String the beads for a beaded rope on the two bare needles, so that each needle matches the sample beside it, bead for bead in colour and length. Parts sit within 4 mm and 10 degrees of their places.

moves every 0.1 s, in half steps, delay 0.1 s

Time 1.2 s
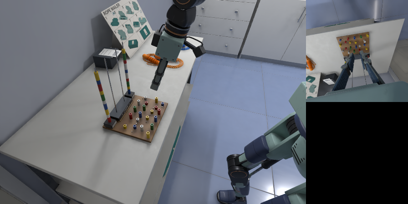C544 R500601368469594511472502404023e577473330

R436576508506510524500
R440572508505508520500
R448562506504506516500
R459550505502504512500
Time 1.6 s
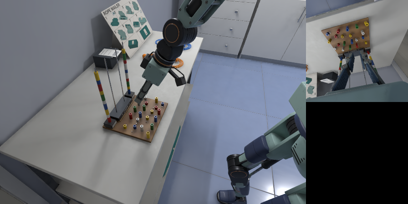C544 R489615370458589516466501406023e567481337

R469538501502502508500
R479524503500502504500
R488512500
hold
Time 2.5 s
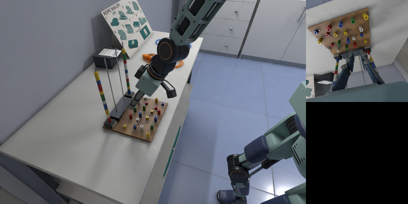C544 R482623370453586518464500407023e561488343

R493522504
R490536506
R489544509
R489538509
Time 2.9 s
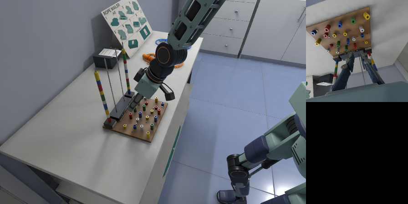C544 R481629371453587518465500407023e557494347

R493524504
R498512501
hold
hold
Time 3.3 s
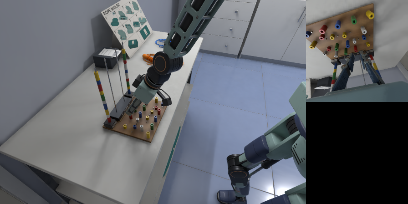C544 R480633372453586518465500406023e555497348

hold
R497508502
R493518504
R490528503
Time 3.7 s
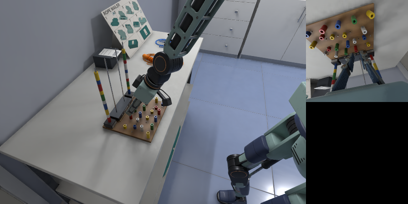C544 R479635372453587518465500406023e554499349

R490532503
R494526501
R497514502
R498506501
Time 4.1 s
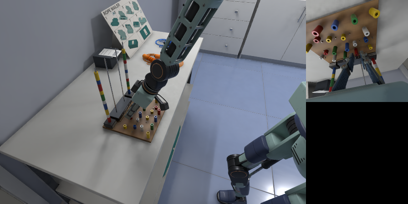C544 R477641373453587518465500407023e552503351

hold
R499500498
R499500498500500500486
hold
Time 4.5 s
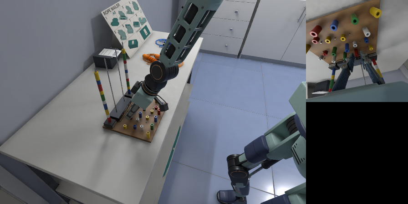C544 R477641373453586518465500406023e552504351

hold
hold
hold
hold
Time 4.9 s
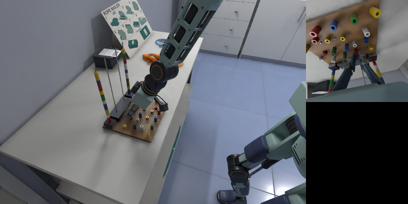C544 R477641373453586518465500406012e551504351

R500488500
R500472500
R500448500
R500428500
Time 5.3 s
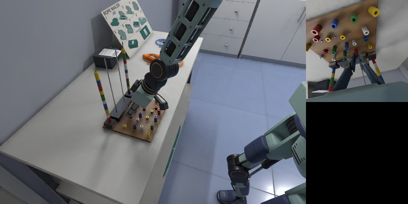C544 R477637373453586518465500406012e554499349

R498412501
R497406502
R494400501
R492400502
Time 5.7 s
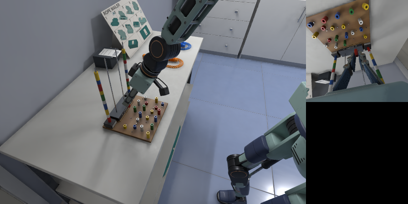C544 R477617373453586518465500406012e561486339

R492400502
R492402502
R492402502
R490402503e532472464
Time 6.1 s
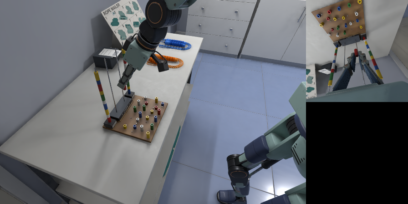C544 R475594374453586518464500407012e570478329

R492404502500500500500e531476469
R488404502
R482420505
R473440508
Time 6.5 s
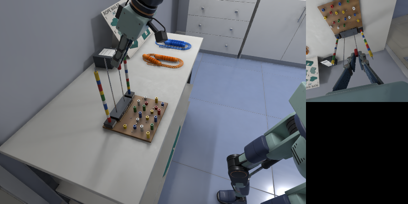C544 R473573374453586518464500407012e575474324

R460466515
R454490516
R460502515
R474506510
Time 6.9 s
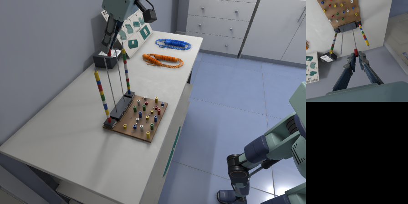C544 R466567377453587518464500407012e571476325

R487504505
hold
hold
R500498500
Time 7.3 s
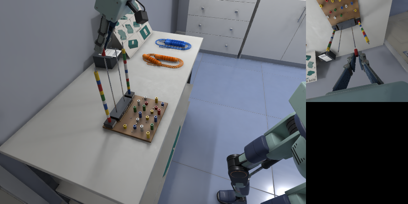C544 R462567378453586518464500407012e568479326

R500500500
R500506500
R500514500
R501518502
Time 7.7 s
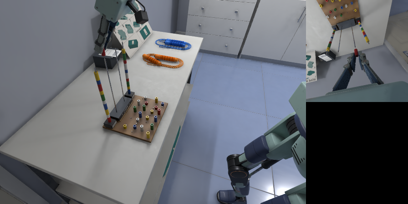C544 R462568378453586518464500407012e568479326

R501518502
R500520500
R499528498
R500548500
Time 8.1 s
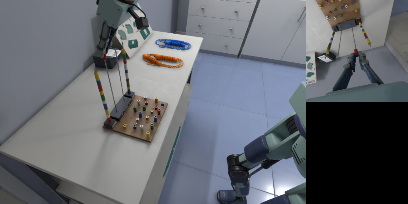C544 R462572378453586518464500407012e567480327

R500568500
R501586502
R500598500
R500602500
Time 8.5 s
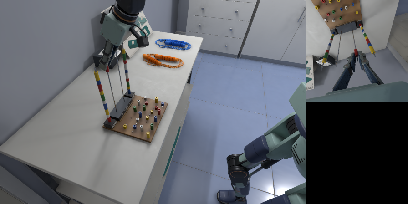C544 R462589378453586518464500407012e561486330

R500600500
R502600499
R502598499
R500596500
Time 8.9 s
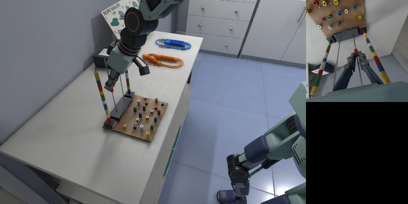C544 R462612378453587518465500407012e553495336

R500592500
R500578500
R500562500
R499542498
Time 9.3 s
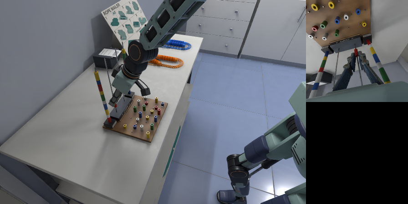C544 R462631378453586518465500406012e548506342

R500524500500500500511
R502510499
hold
R500500500
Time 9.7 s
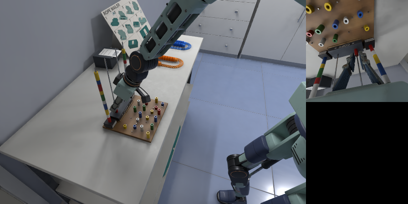C544 R462636378453586518465500406023e547508343

hold
hold
hold
R513496495
R526492490
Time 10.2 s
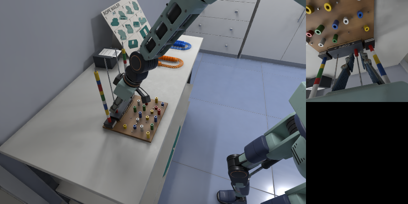C544 R463635378453587518465500406023e547507343

R544486489
R558486493500502500500
R568490519500504500500
R570496548500506500500
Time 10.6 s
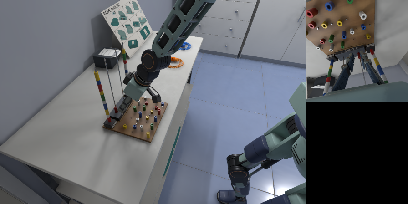C544 R473633376453586519464500407023e552501346

R570500571499508498500
R564502579497510499500
R558502575500508500500
R551504567500506500500
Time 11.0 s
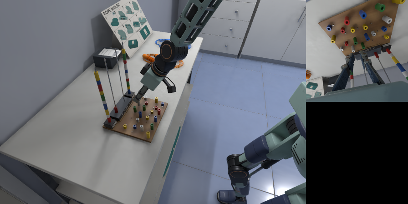C544 R489633394454586522457500410023e563497363

R535502547
R521502529499502498500
hold
R501500502
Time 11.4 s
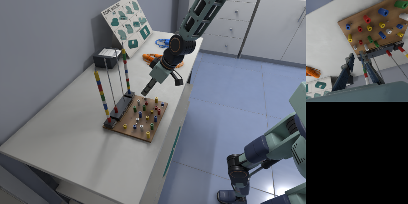C544 R495633401455587522456500410023e567497369

hold
hold
R497512502
R496526505
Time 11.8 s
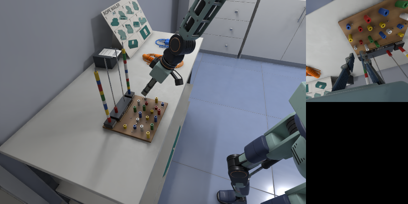C544 R494634401455587522456500410023e566498369

R491538505
R490540506
R491532505
R495520503
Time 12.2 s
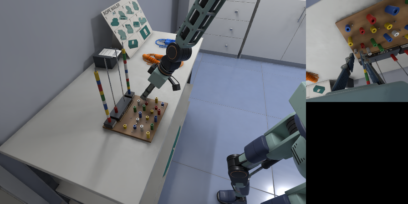C544 R493642402456587522456500410023e564503372

hold
hold
hold
R500500500500500500486
hold
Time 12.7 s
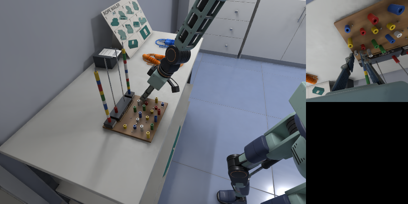C544 R492643403455587522456500410023e563506373

hold
hold
hold
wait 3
R500486500
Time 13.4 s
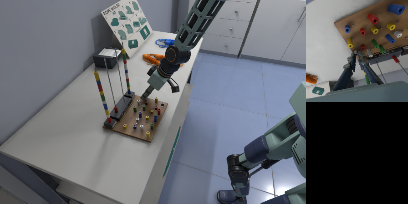C544 R492643403455587522456500410012e563506373

R500468500
R499442498
R496422493
R489406484500498500500
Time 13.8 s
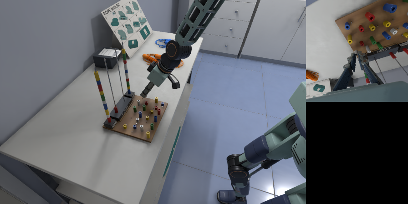C544 R492636402455587522456500410012e565500370

R481402474
R476402470500496500500
R472402465
R471404464500496500500e510456419
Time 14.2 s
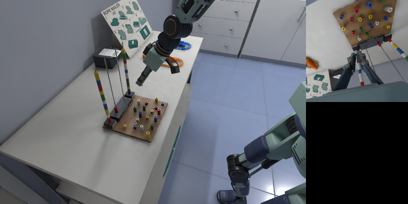C544 R488612396454586521458500409012e570483352

R470404462500494500500
R470402462500494500500
R473406465499496498500
R471406464500496500500
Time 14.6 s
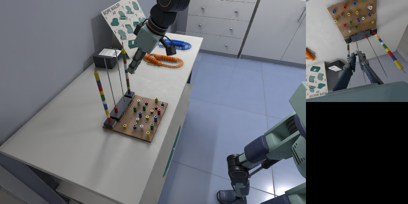C544 R481591388454586519461499408012e574476337

R470412466502496499500
R463424470500496500500
R456444474
R446470482500498500500
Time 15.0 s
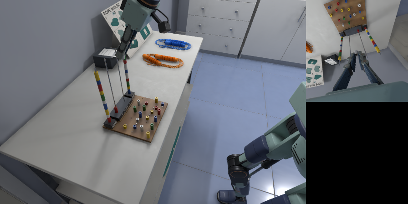C544 R475574381453587518463500407012e576473332

R443494488
R450504493
R467506498
R486504499
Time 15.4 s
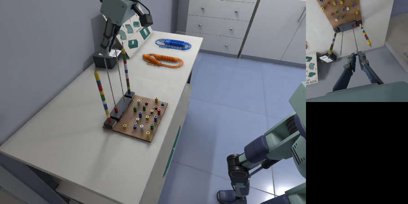C544 R463570378454587518464500407012e569478330

R496502500
hold
hold
R500506500
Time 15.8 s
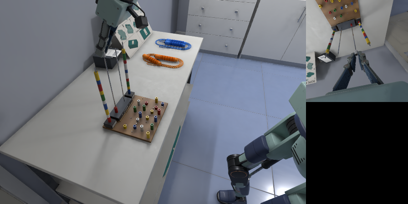C544 R462571378453587518464500407012e568479330

R498512501
R498516501
R500518500
R500528500
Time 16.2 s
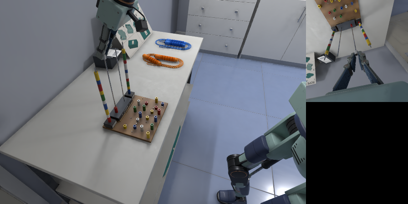C544 R462574378453587518464500407012e567480331

R500542500
R500566500
R500584500
R500594500
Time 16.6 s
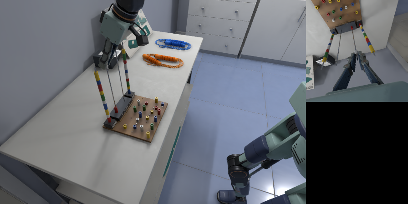C544 R462588378453587518464500407012e563484333

R500596500
R500598500
R500600500
R500596500
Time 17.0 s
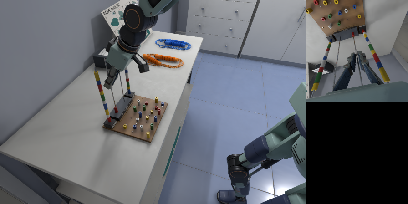C544 R461609378453587518464500407012e555493337

R500592500
R500576500
R500558500
R500538500
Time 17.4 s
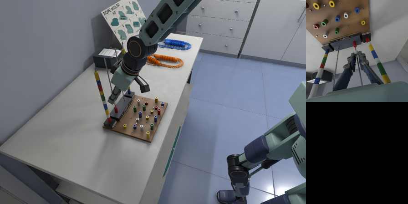C544 R461627378453587518465500407012e550502342

R500526500500500500511
hold
hold
hold
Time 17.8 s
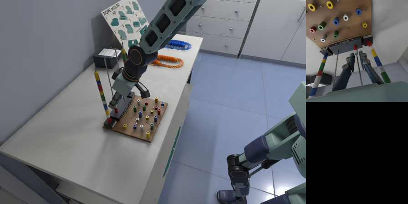C544 R461630378453586518464500407023e549504343

hold
hold
R513502495
R528504489
R551504476
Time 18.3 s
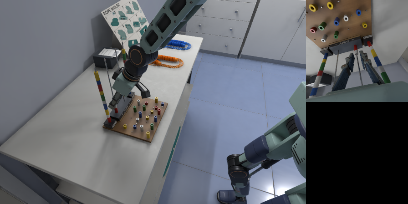C544 R463630378453587518465500407023e549504343

R568504462
R577506445
R578508434
R575508426
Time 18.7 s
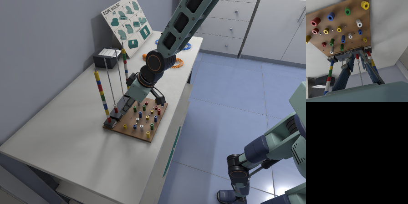C544 R479631368453586518465500406023e555495343

R571508426
R567508431e511480475
R556506444e507486480
R539504462e505490484
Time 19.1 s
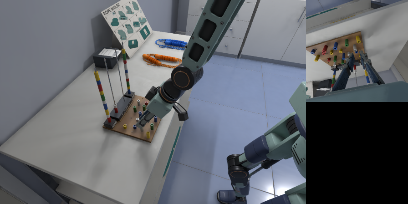C544 R494633352452586518465500406023e558490338

R521502477e501496490
R509502488e502498495
Re502500499
hold
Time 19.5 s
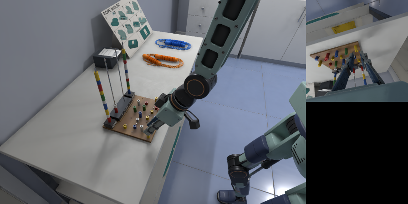C544 R498633348453586518465500407023e558489336

hold
R497508502
R492518502
R490528503
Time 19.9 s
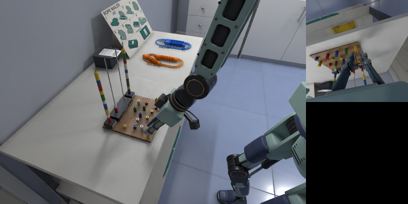C544 R498634348453586518465500407023e558490337

R490534503
R492526502
R496516500
hold
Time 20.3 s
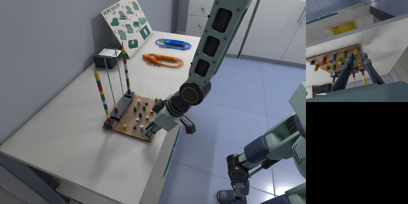C544 R496641349453587517465500406023e553496338

hold
R500500500500500500487
hold
hold
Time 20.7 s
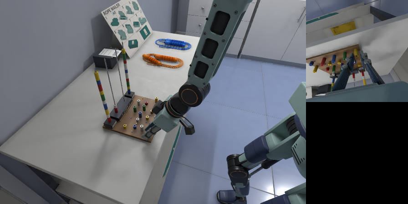C544 R496641349453586518465500406020e553496338

hold
hold
hold
R500486500500500500497
R500468500
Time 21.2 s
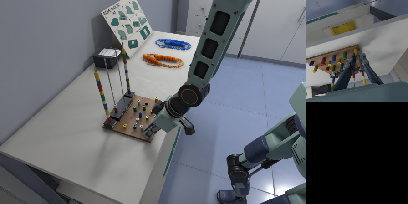C544 R496641349453587517465500406012e554495338

R498444501
R494422506
R485408515
R477404524
